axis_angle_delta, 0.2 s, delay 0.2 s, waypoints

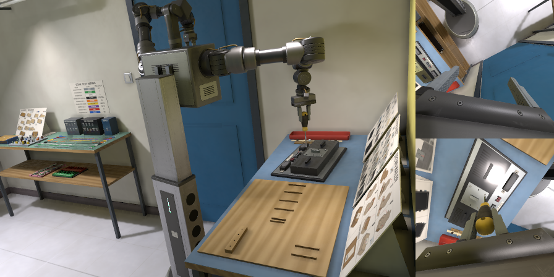R 426 -447 254, 1 1 -100, -78 62 0, 31. L 430 289 627, 0 0 -100, 44 90 0, 110. Base. Camera -1083 -1264 738, 67 68 -30, 67 -73 -15

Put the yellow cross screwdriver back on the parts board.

right position: 0.0 0.0 0.2; rotation: 0.36 -0.93 0.11 0.3; gripper: 1.8
left position: 0.0 0.0 0.0
base: 0.0 0.0 0.1
